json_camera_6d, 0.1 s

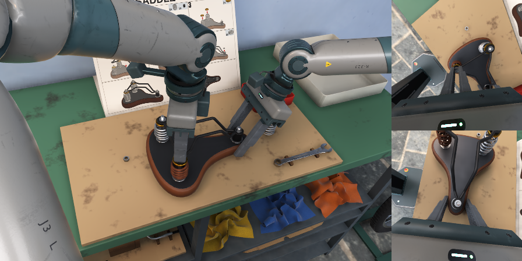R 98 31 862, -46 71 53, -37 -70 61, 54. L -32 45 703, -7 68 73, 5 -73 69, 12. Base. Camera 676, 8 -68 -73
{"right": {"position": [0.098, 0.031, 0.862], "rotation": [-0.807, -0.081, -0.585, -0.373, -0.697, 0.612], "gripper": 0.054}, "left": {"position": [-0.032, 0.045, 0.703], "rotation": [-0.996, -0.086, -0.021, 0.048, -0.726, 0.686], "gripper": 0.012}, "base": [0.000, 0.000, 0.000]}

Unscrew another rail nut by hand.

{"right": {"position": [0.098, 0.031, 0.862], "rotation": [-0.808, -0.083, -0.583, -0.371, -0.697, 0.613], "gripper": 0.044}, "left": {"position": [-0.031, 0.044, 0.702], "rotation": [-0.996, -0.088, -0.020, 0.050, -0.726, 0.686], "gripper": 0.022}, "base": [0.000, 0.000, 0.000]}
